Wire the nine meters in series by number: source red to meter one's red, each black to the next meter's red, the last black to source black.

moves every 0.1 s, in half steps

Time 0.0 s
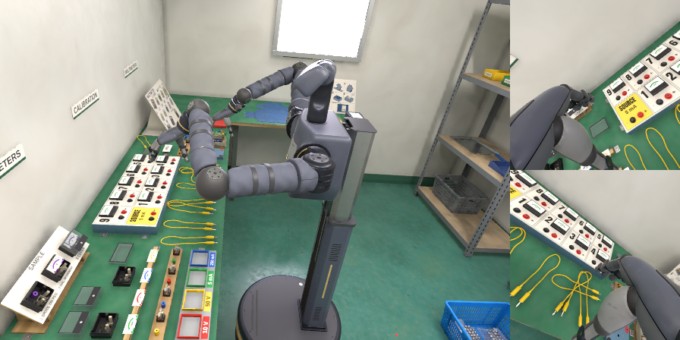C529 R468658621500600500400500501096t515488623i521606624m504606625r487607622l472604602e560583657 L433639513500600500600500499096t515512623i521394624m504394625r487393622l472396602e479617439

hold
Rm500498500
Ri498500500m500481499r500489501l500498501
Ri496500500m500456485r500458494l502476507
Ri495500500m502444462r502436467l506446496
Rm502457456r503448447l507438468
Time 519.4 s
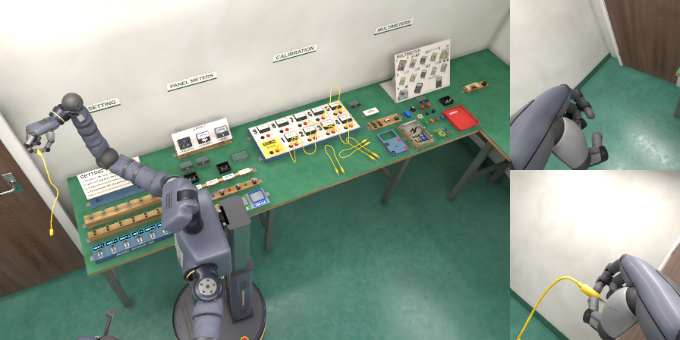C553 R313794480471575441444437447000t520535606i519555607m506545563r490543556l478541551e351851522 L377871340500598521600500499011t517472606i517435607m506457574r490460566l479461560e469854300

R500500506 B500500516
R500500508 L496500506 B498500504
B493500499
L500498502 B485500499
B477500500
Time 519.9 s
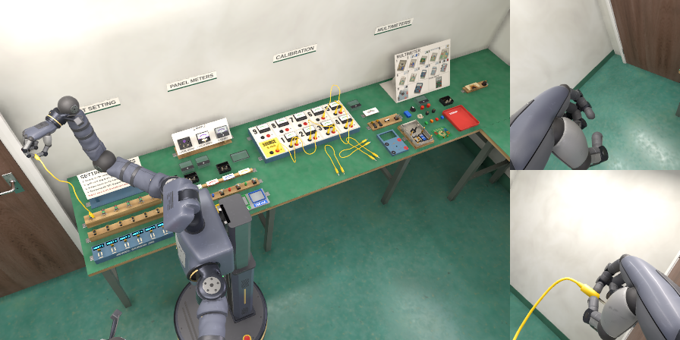C553 R313795478473576440445437445000t520535606i519555607m506545563r490543556l478541551e352851520 L381871340500598521600500502011t517472606i517435607m506457574r490460566l479461560e475854301

B470500500
B464500500
B457500500
B451500501
B445500501
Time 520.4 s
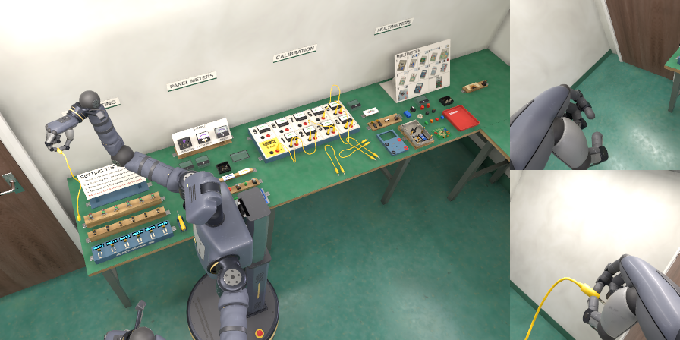C553 R330794485472575440445437445000t520535606i519555607m506545563r490543556l478541551e371851528 L398871346500598521600500502011t517472606i517435607m506457574r490460566l479461560e494854309

B441500501
B436500500
R504498502t501519490 B433500500
B430500500
B428500501
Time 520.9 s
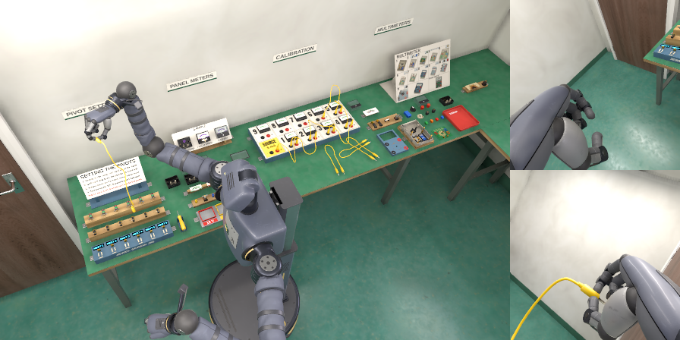C553 R361794498473575440445437445000t519535606i519555607m506545563r490543556l478541551e402851541 L429871359500598521600500502011t517472606i517435607m506457574r490460566l479461560e526854323

B427500501
B427500501
B427500500
B428500500
B430500500
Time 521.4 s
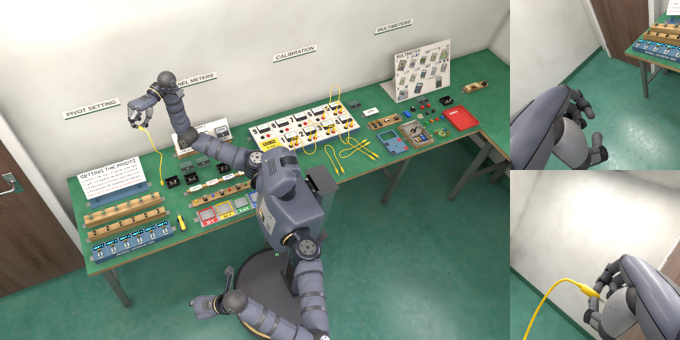C553 R401794515473575440446437445000t519535606i519555607m506545563r490543556l478541551e438851556 L469870376499598521600500502011t517472606i517435607m506457574r490460566l479461560e562854338

B433500501
B436500501
B441500501
B446500500
B451500500
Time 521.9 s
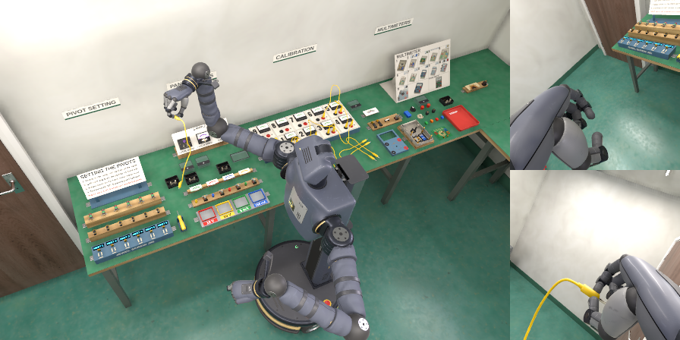C553 R429794527473575440446436445000t519535606i519555607m506545563r490543556l478541551e468851569 L497870388499598521600500502011t517472606i517435607m506457574r490460566l479461560e593854351

B456500500
B463500500
B470500500
B477500500
B485500500
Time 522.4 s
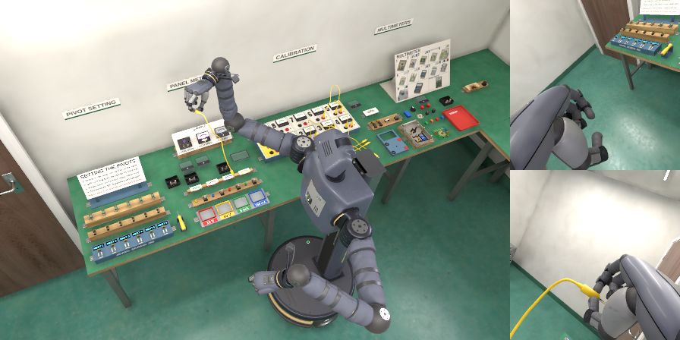C553 R448794535472575440446436445000t519535606i519555607m506545563r490543556l478541551e485851577 L516870397499598521600500502011t517472606i517435607m506457574r490460566l479461560e610854359

B492500500
B498500498
B500500491
B501500481
L500500502 B500500470
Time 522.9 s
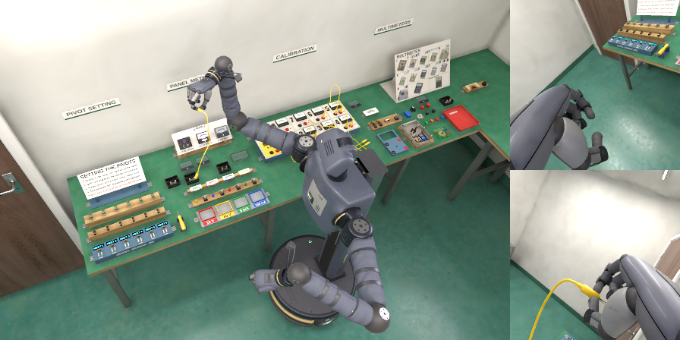C553 R450794538472575441445437446000t519535606i519555607m506545563r490543556l478541551e489851580 L516871398500598521600500501011t517472606i517435607m506457574r490460566l479461560e608854359

L500498506 B500500461
R502500506 B500500453
R502500506 B500500445
B500500438
B500500432
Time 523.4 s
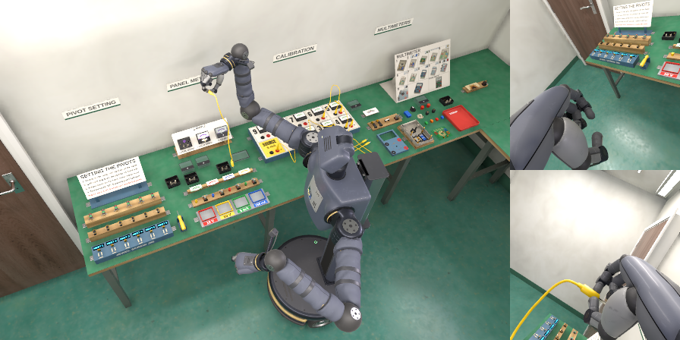C553 R460794566461575447435437457000t519535606i519555607m506545563r490543556l478541551e505851600 L498871417504598520598500482011t517472606i517435607m506457574r490460566l479461560e582854360

L500500502 B500500427
B500500423
B500500420
B500500418
B500500417
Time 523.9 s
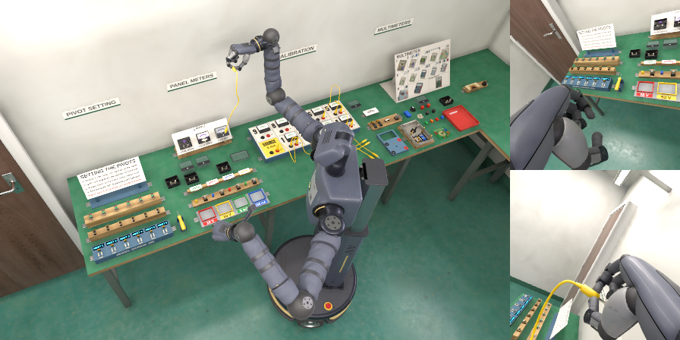C553 R485794604448575460426437477000t519535606i519555607m506545563r490543556l478541551e537851623 L479871450509598518589500455011t517472606i517435607m506457574r490460566l479461560e543854372

B500500417
B500500418
B500500421
B500500425
B500500430
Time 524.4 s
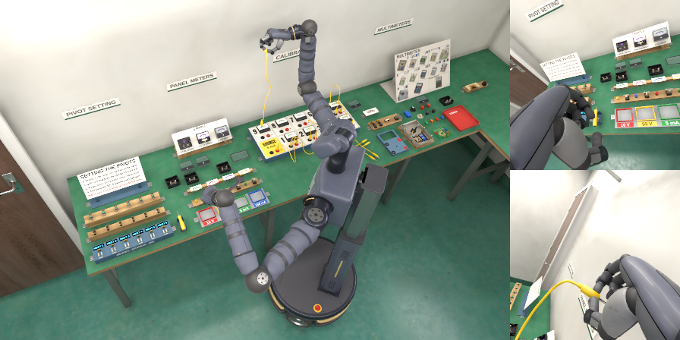C553 R516794631439575476423437498000t519535606i519555607m506545563r490543556l478541551e576851636 L470871484514598515574500432011t517472606i517435607m506457574r490460566l479461560e508854394

B500500435
B500500442
B500500450
Rt501520489 B500500459
B500500467
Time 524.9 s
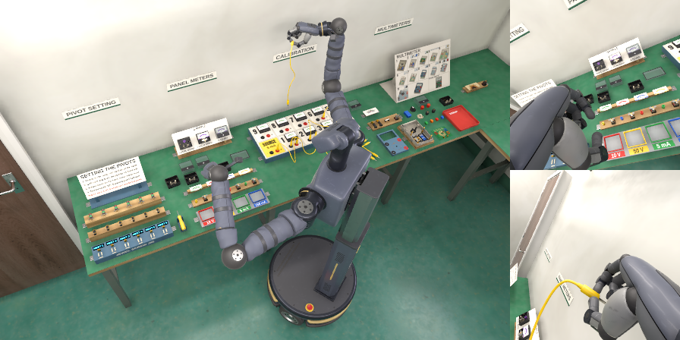C553 R547794646435575490424437515000t519535606i519555607m506545563r490543556l478541551e604851638 L469871513517598512557500418011t517472606i517435607m506457574r490460566l479461560e488854416

L500500496 B500500476
R496498498 B500500486
L500500496 B500500494
R496500496 B500500494
B500500486
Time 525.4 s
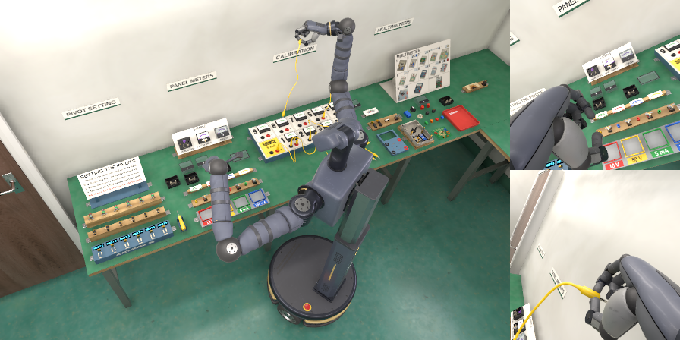C553 R556794649435575494425437520000t517536606i519555607m506545563r490543556l478541551e611851638 L470871521518598511552500414011t517472606i517435607m506457574r490460566l479461560e484854421

B500500475
R506500504 L502498504 B500500465
B500500457
B500500449
R502500500 B500500441
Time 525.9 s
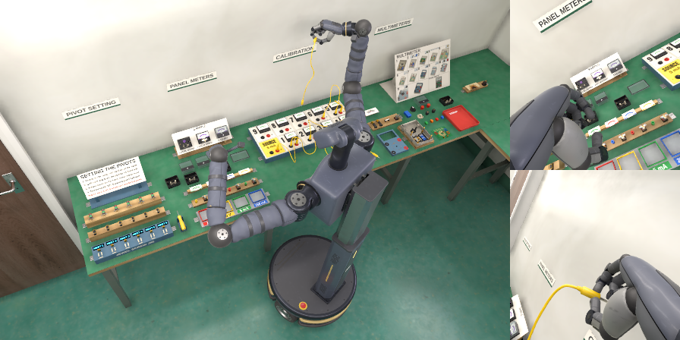C553 R574794654434575501428437528000t516536606i519555607m506545563r490543556l478541551e629851635 L474871536519598509542500409011t517472606i517435607m506457574r490460566l479461560e474854438

L500500500 B500500435
R504500500 L502500502 B500500429
B500500425
B500500421
B500500419
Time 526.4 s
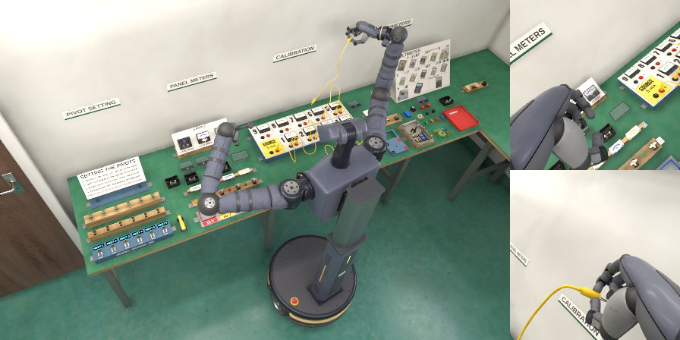C553 R618794655437575520439437547000t516536606i519555607m506545563r490543556l478541551e664851623 L489871571521598503514500401011t517472606i517435607m506457574r490460566l479461560e462854474

R500498498 B500500417
B500500417
Rt505519490 B500500418
B500500420
B500500423
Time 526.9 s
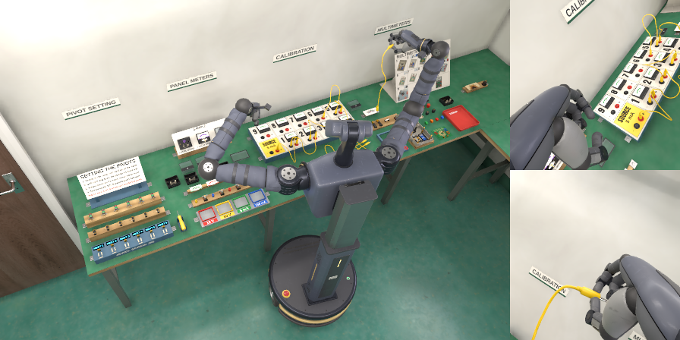C553 R660794644445575536454437562000t517536606i519555607m506545563r490543556l478541551e698851598 L512871599521598497487500401011t517472606i517435607m506457574r490460566l479461560e460854517

B500500427
B500500433
B500500439
B500500447
B500500454
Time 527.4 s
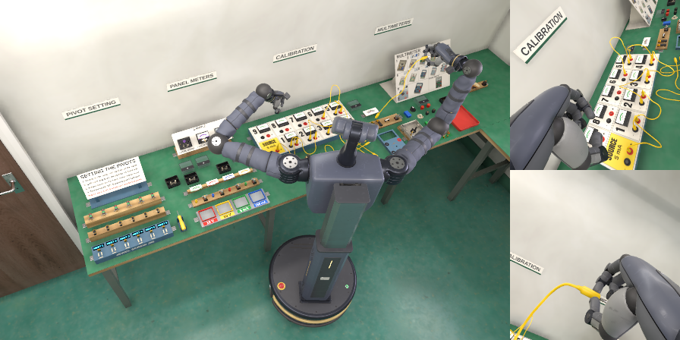C553 R694794625456575549471437572000t517536606i519555607m506545563r490543556l478541551e718851572 L540871618519598492462500407011t517472606i517435607m506457574r490460566l479461560e468854550

L498500498 B500500463
R496500502 B500500472
L496500500 B500500482
L496500500 B500500491
R496498502
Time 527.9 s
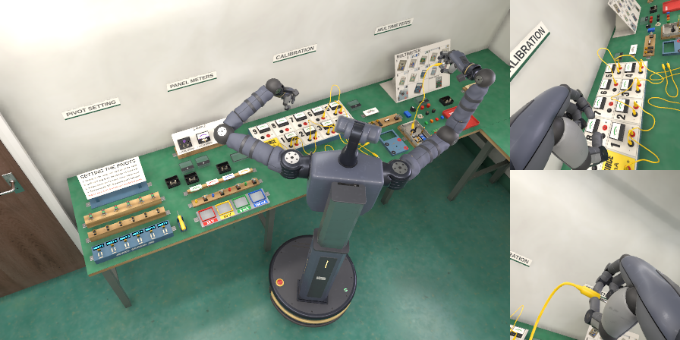C553 R707794614462575553479437574000t517536606i519555607m506545563r490543556l478541551e725851561 L553871624518598490452500412011t517472606i517435607m506457574r490460566l479461560e473854562

hold
hold
hold
hold
hold
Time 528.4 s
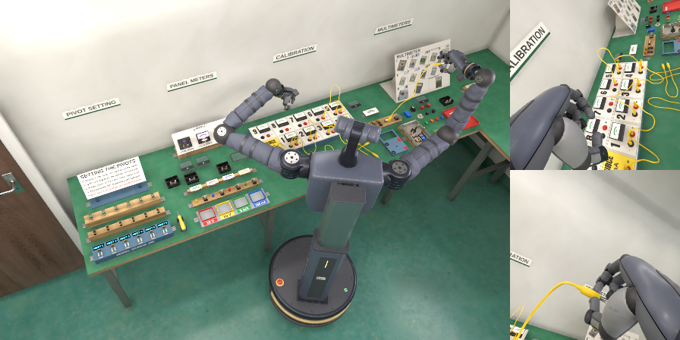C553 R707794614462575553479437575000t518536606i519555607m506545563r490543556l478541551e724851561 L553871624518598490452500412011t517472606i517435607m506457574r490460566l479461560e473854562

hold
hold
R498500500 L502500500
R486500506 L512500508498498498500
R470500514 L528502516498498494500
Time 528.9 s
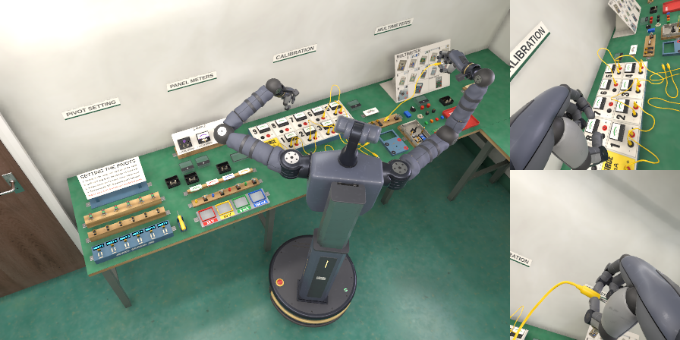C553 R706794615462575554479436574000t518536606i519555607m506545563r490543556l478541551e724851562 L554871624519598490453500412011t517472606i517435607m506457574r490460566l479461560e474854563

R448500526 L548506530496496490500
R428500536 L566508542494494488500
R414500542 L578510550494494486500
R408502544 L584510550494494484500
R408500542 L584510550492492484500
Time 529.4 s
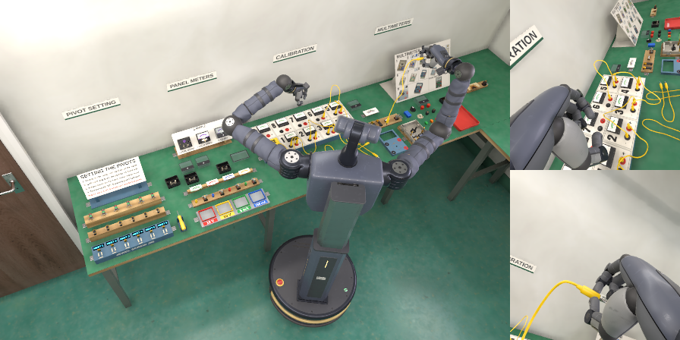C553 R689794623462575553479437575000t518536606i519555607m506545563r490543556l478541551e717851569 L569872634529595486456500410011t517472606i517435607m506457574r490460566l479461560e484855577

R408500542 L584510550492492484500e552502556
R408498542 L584510550494492484500
R408500542 L580508548496492484500
R408500542 L568508538496494486500
R408498542 L550504530496496490500
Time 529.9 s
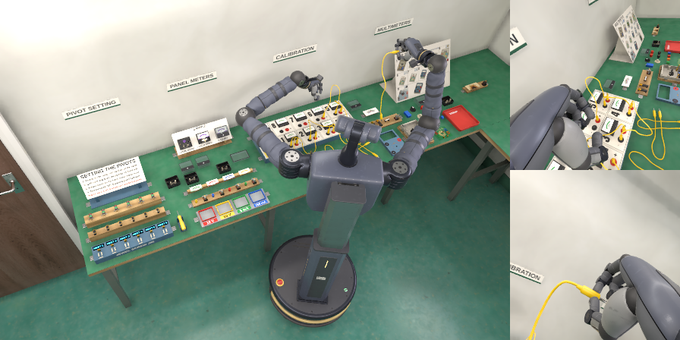C553 R662794635462576553479437575000t518536606i519555607m506545563r490543556l478541551e706849579 L594875647544588482462500407011t517472606i517435607m506457574r490460566l479461560e498857591

R408498540 L528502516498496494500
R408500540 L510500506
R412500540
R420498536
R440498528
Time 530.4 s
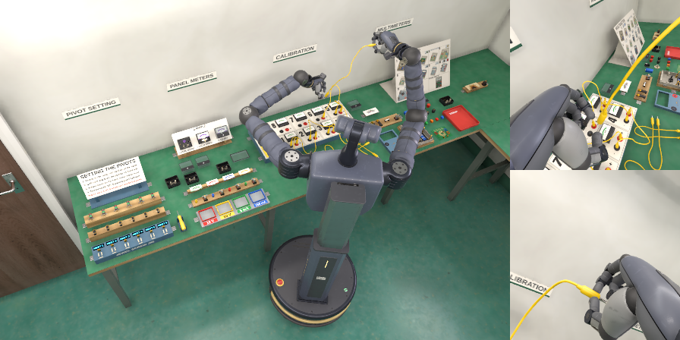C553 R641794645462576553479437575000t518536606i519555607m506545563r490543556l478541551e692846586 L597875650546587482464500407011t517472606i517435607m506457574r490460566l479461560e501857593

R460500518
R482500508
hold
hold
hold
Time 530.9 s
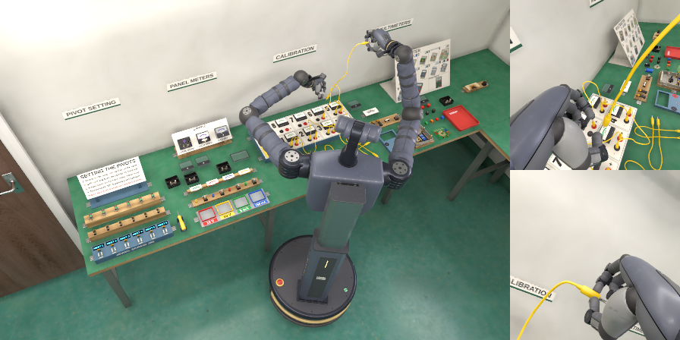C553 R633794649462575553479437575000t518536606i519555607m506545563r490543556l478541551e689845588 L598875650546587482464500407011t517472606i517435607m506457574r490460566l479461560e501857593

hold
hold
hold
hold
hold
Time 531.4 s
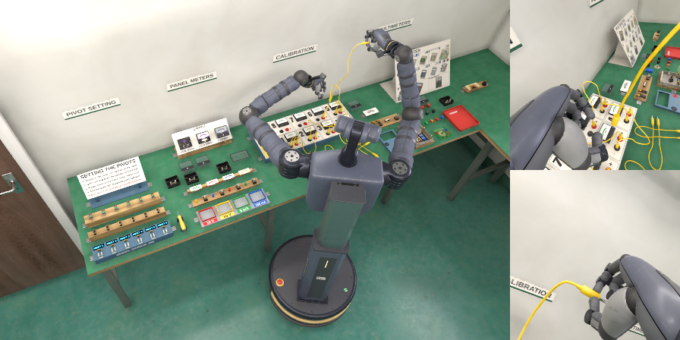C553 R633794649462575553479437575000t518536606i519555607m506545563r490543556l478541551e689845588 L597875650546587482464500407011t517472606i517435607m506457574r490460566l479461560e501857593

hold
hold
hold
hold
hold
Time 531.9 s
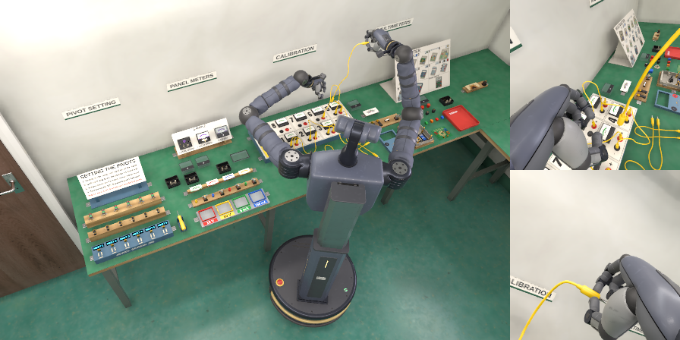C553 R633794649462575553479437575000t518536606i519555607m506545563r490543556l478541551e689845588 L597875650546587482464500407011t517472606i517435607m506457574r490460566l479461560e501857593

hold
hold
hold
hold
hold
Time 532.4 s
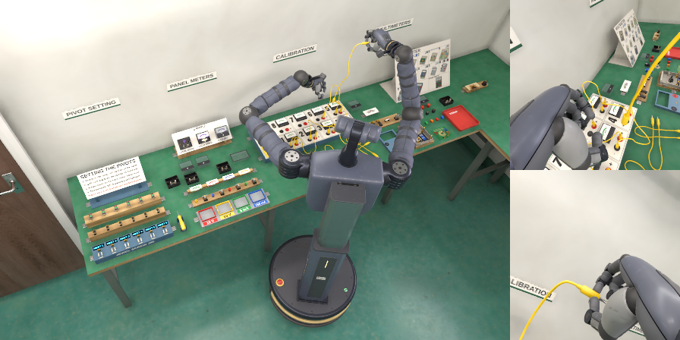C553 R633794649462575553479437575000t518536606i519555607m506545563r490543556l478541551e689845588 L597875650546587482464500407011t517472606i517435607m506457574r490460566l479461560e501857593

hold
hold
hold
hold
hold
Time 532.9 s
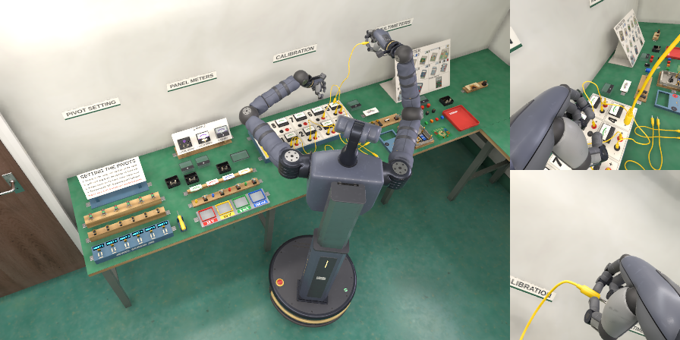C553 R633794649462575553479437575000t518536606i519555607m506545563r490543556l478541551e689845588 L597875650546587482464500407011t517472606i517435607m506457574r490460566l479461560e501857593

hold
hold
hold
hold
hold
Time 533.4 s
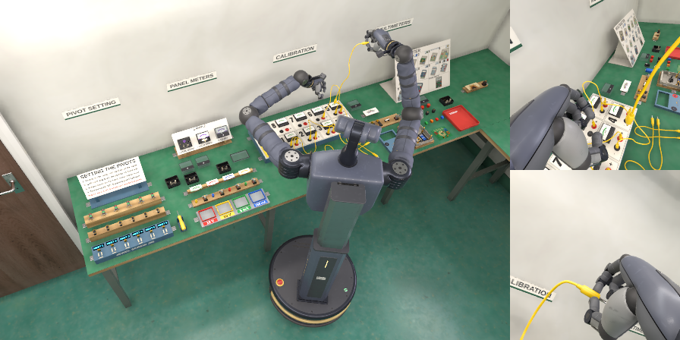C553 R633794649462575553479437575000t518536606i519555607m506545563r490543556l478541551e689845588 L597875650546587482464500407011t517472606i517435607m506457574r490460566l479461560e501857593

hold
hold
hold
hold
hold
hold
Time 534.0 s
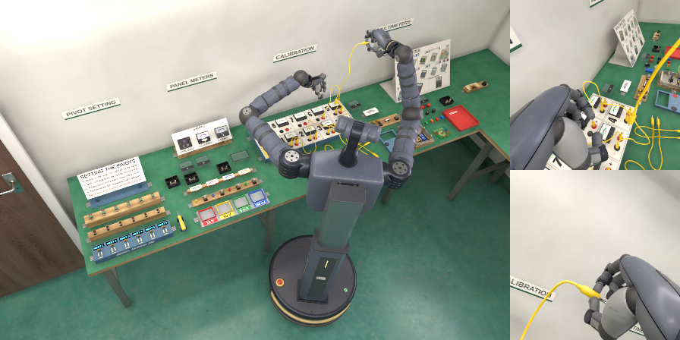C553 R633794649462575553479437575000t518536606i519555607m506545563r490543556l478541551e689845588 L597875650546587482464500407011t517472606i517435607m506457574r490460566l479461560e501857593

hold
hold
hold
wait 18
L512504496502500498500
L524510492504502498500
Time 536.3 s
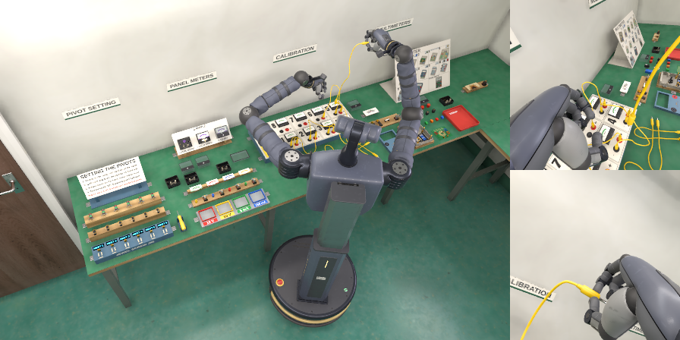C553 R633794649462575553479437575000t518536606i519555607m506545563r490543556l478541551e689845588 L599876649547587483464501407011t517472606i517435607m506457574r490460566l479461560e501858593

L540518488506502498500
L548522486508500496500
L550520484506500496500e518504512
L544514486504500498500
L534508488
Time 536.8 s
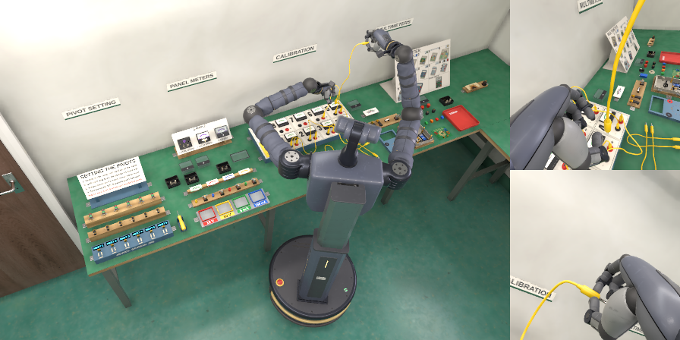C553 R633794649462575553479437575000t518536606i519555607m506545563r490543556l478541551e688845588 L611880646549586487463507407011t517472606i517435607m506457574r490460566l479461560e506859596

L526506488502500500500
R500500500500502500500 L518504492
L512502494
L506500496
hold
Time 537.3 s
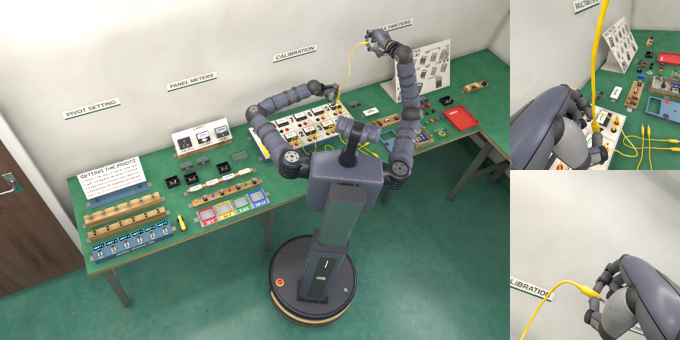C553 R633794649462575554480437575000t518536606i519555607m506545563r490543556l478541551e688845588 L614881644549586487463507407011t517472606i517435607m506457574r490460566l479461560e509860597

hold
L500500498
L502500498t500496500i500504500
Lt500495500
Li500505500
Li500505500
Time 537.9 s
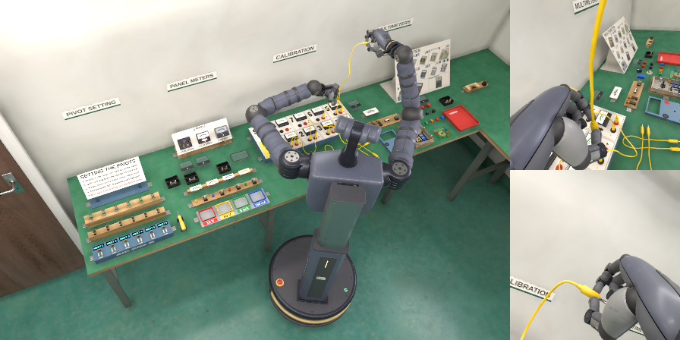C553 R633794649462575554480437575000t518536606i519555607m506545563r490543556l478541551e688845588 L615881644549586487463507407005t517468606i518439608m506457574r490460566l479461560e509860597

Lt500498500i500505500
Li500505500
Lt501497500i501505500
Lt501497498i501504498
Lt502489493i503511492m500500497r500500497l500500498
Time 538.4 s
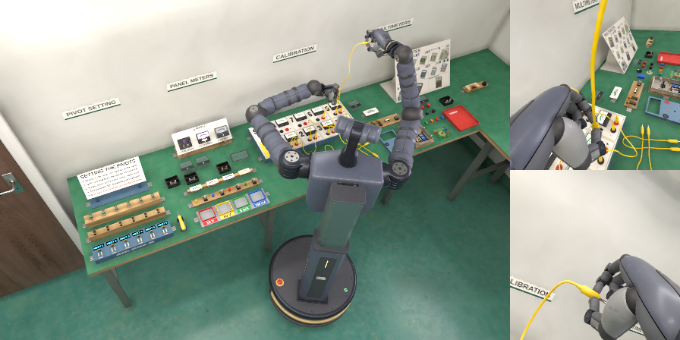C553 R633794649462575554480437575000t518536606i519555607m506545563r490543556l478541551e688845588 L615881644549586487463507407001t518466606i519443608m506457574r490460566l479461560e509860597

Lt502481487i504517486l501500497
Lt502480487i502519485m500500497r500500497
Lt503480489i499519487m500500497r500500497l501499497
Lt504484492i502516490m500500497r500500497
Lt504488494i502513492m500500497r500500497l500500498
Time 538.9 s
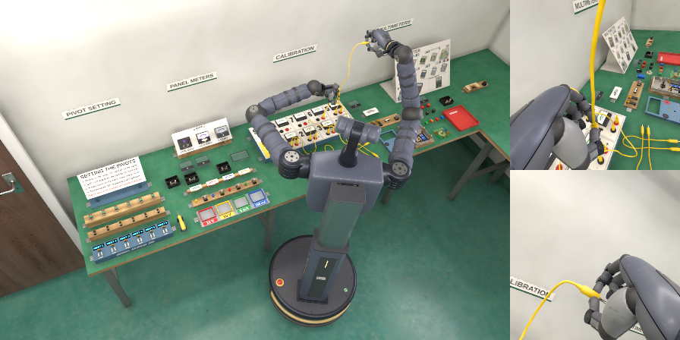C553 R633794649462575554480437575000t518536606i519555607m506545563r490543556l478541551e688845588 L615881644549586487463507407000t516465606i518443609m507457569r490460561l479460555e509860597

Lm500500497r500500497l500500498
Lm500500497l500500498
Lm500500497r500499497l500499498
Lt502486492i503513491m500500497l500499498
Li503514491m500499498
Lt502485492m500499498r499499499l500499499
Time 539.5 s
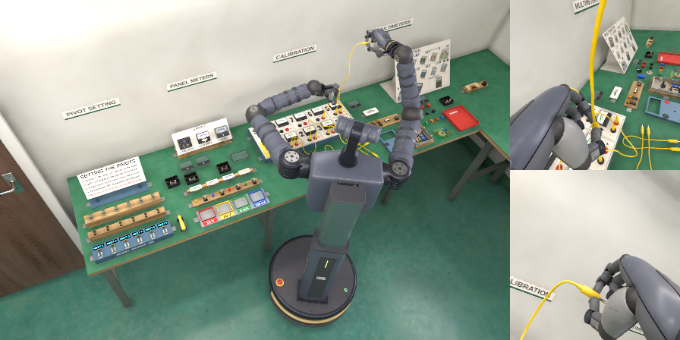C553 R633794649462575554480437575000t518536606i519555607m506545563r490543556l478541551e688845588 L615881644549586487463507407001t518466606i519444608m507456564r490459557l479459552e509860597

Li503515490m500499499l500499499
Lt502485491m500499499r500499499
R498502500 L500502500t502484491r500498499
R496508510498498500500 L496508510i503516489
R494518526496498500500 L492516524
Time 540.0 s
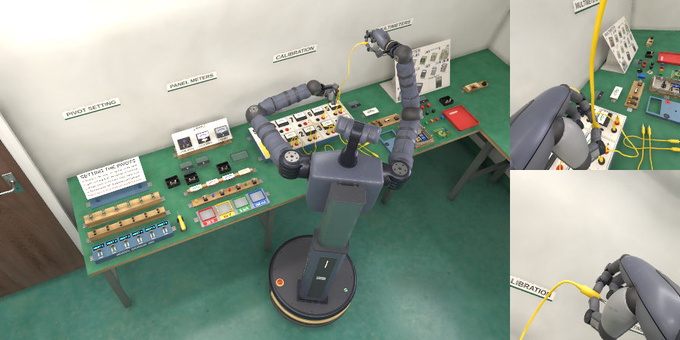C553 R633795650462576553479437575000t518536606i519555607m506545563r490543556l478541551e688845588 L614882645549587488463507407001t518466606i519444608m507455563r490457556l478458551e509860597

R488534548492498500500 L488528546498500500500t502483490
R482548566490496500500 L484538564496500500500i504517488
R480556576488494500500 L480546574t503482489
R480558580488494500500 L480548578498500500500t503481488i504518487e520516508
R480558578488496498500 L480548578498498500500t503479487i505520485e526516510
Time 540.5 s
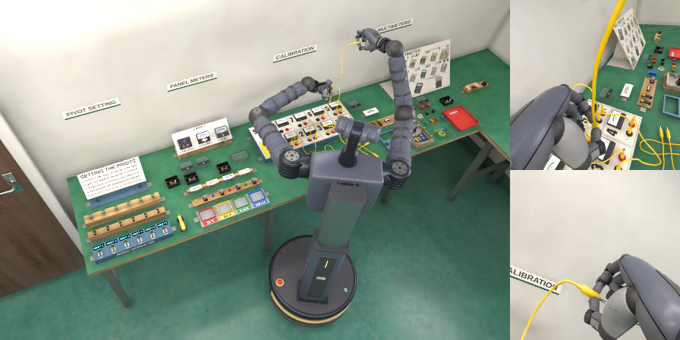C553 R629807666460580544476445580000t518536606i519555607m506545563r490543556l478541551e682848590 L610892661548586485463505407001t518466606i518444608m507455563r490457556l478458551e513865599

R480560574488496498500 L480548574498498500500t503478486i505521484
R482562566488496500500 L482556564
R486568554488496500500 L486562552
R492578538488496500500 L492570536500500500500
R496586522488496500500 L494578520
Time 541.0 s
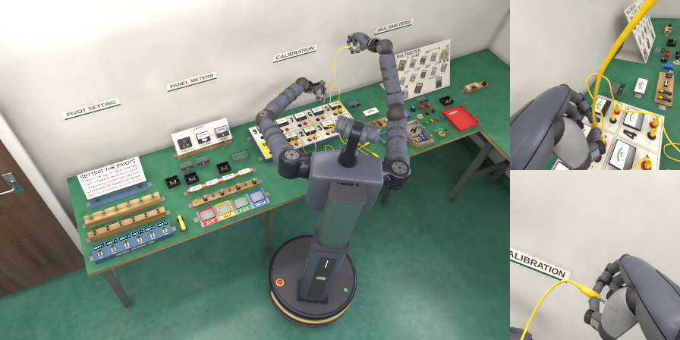C553 R624828682459586531472456585000t518536606i519555607m506545563r490543556l478541551e674851593 L606910677549586484463503407001t518466607i519444608m507455563r490457556l478458551e521873601

R498588514488496500500 L498582512
R498588510488494500500 L498582510
R496586510488494498500 L498580508500498500500e516532496
R498580510488496498500 L496574508
R498560508490498500500 L500556506
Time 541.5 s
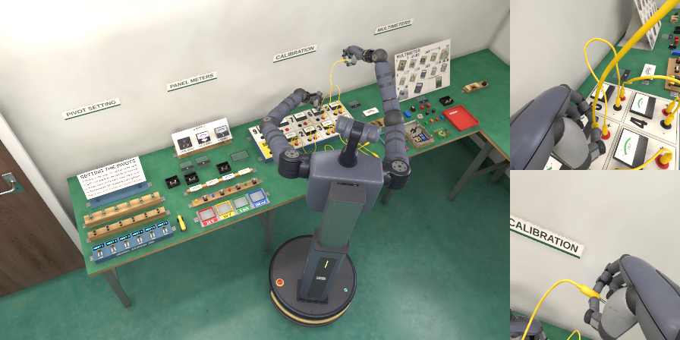C553 R624851685459589520468466588000t518535606i519555607m506545563r490543556l478541551e673862593 L605931680549586484464503407001t518466607i519444608m507455563r490457556l478458551e526883600

R500538504494498500500 L500538502
R500518500 L500516500
hold
L500498500
hold
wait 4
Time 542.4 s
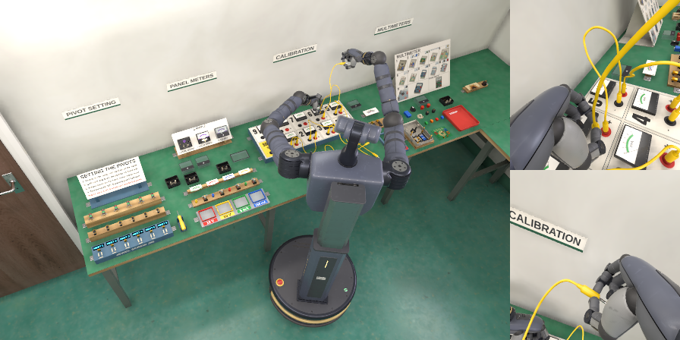C553 R624854685459589518467467589000t518535606i519555607m506545563r490543556l478541551e673864593 L605934680549586484464503407001t518466607i519444608m507455563r490457556l478458551e527885600

hold
R500510498 L498510498
R500524498 L496522498
R500540500 L496532500500502500500
R500548500498500500500 L498532500502502502500
R500544498 L500526500
